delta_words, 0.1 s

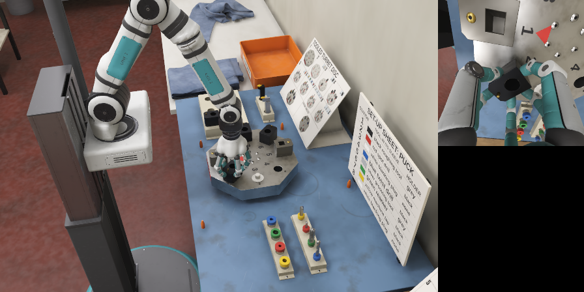R -19 1070 1160, -1 100 1, 81 1 -59, 42, tips 0 -34 146, 36 -13 146, 15 21 145, -15 21 145, -36 -13 146. Base. Camera 1192, -4 64 77, 100 6 0

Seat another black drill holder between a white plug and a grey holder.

R left 1 down 2 tipaway 0 close 2t500500501i500500500m500500500r500500500l500500500
